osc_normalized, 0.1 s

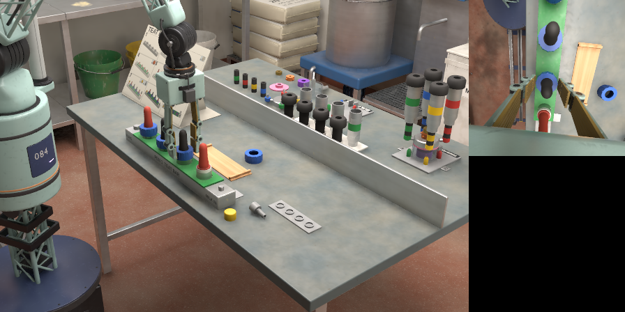R 658 43 100, 0 0 -100, 55 84 0, 63. Base. Camera 1460 -1376 939, -36 80 -47, 91 41 0

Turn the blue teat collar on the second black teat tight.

[0.000, 0.000, 0.000, 0.001, 0.002, 0.246, 0.32, 0.000, 0.000, 0.000]
